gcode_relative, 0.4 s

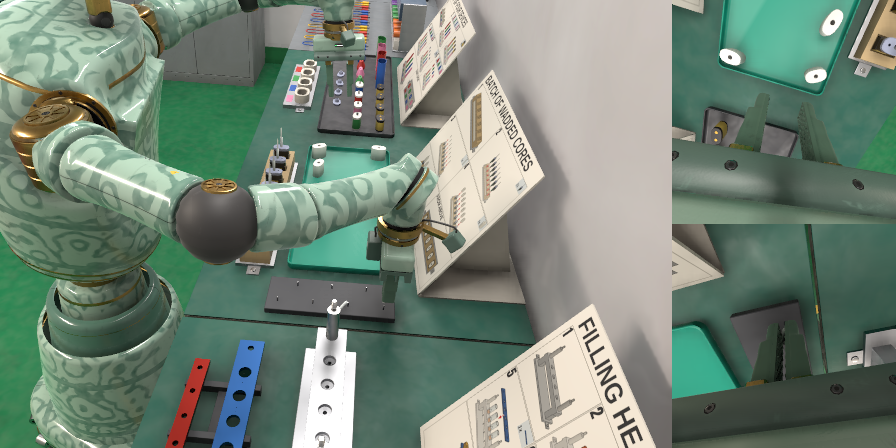R 583 -304 52, -1 -1 -100, -14 -99 1, 5. L 542 233 170, 7 -12 -99, -99 8 -8, 30. Base. Camera 411 -941 678, 10 79 -60, 100 -8 5

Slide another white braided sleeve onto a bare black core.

T1 G91 G1 X-1.8 Y2.4 Z48.5 A0.0 B0.0 C0.0 S6.7
